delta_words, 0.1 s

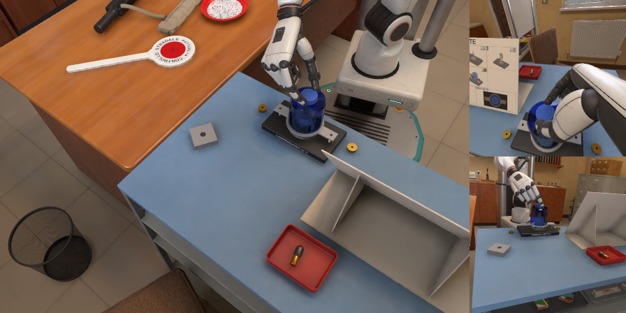R 151 756 713, 45 79 -41, -65 -2 -76, 23, tips 22 35 177, 21 95 178, 9 64 89, -14 61 80, -31 60 72. Base. Camera 926, -5 82 56, 100 5 0

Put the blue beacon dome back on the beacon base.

R left 1 down 8 tipaway 0 close 15t501518496i503481495m500500500r499500500l501500500 B500500500
